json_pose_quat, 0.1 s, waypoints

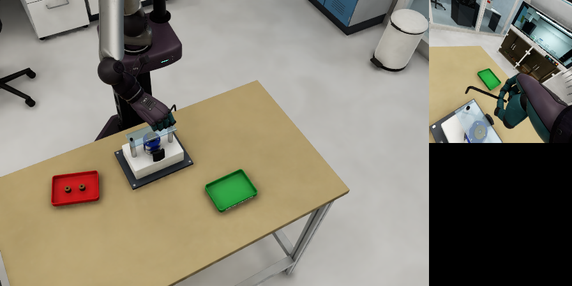R 556 -64 229, 1 19 -98, 84 52 11, 0, tips 18 38 105, 20 52 107, 7 45 63, -10 43 56, -22 42 51. Base. Camera 1347 -325 1255, -52 29 -80, 43 90 5
{"arm": {"position": [0.556, -0.064, 0.229], "rotation": [0.041, -0.480, -0.872, -0.086], "gripper": 0.000, "thumb": [0.018, 0.038, 0.105], "index": [0.020, 0.052, 0.107], "middle": [0.007, 0.045, 0.063], "ring": [-0.010, 0.043, 0.056], "little": [-0.022, 0.042, 0.051]}, "base": [0.000, 0.000, 0.000]}

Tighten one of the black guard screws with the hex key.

{"arm": {"position": [0.584, -0.026, 0.228], "rotation": [0.047, -0.195, -0.978, -0.063], "thumb": [0.020, 0.048, 0.100], "index": [0.022, 0.041, 0.099], "ring": [-0.010, 0.044, 0.056], "little": [-0.021, 0.041, 0.051]}, "base": [0.000, 0.000, 0.001]}
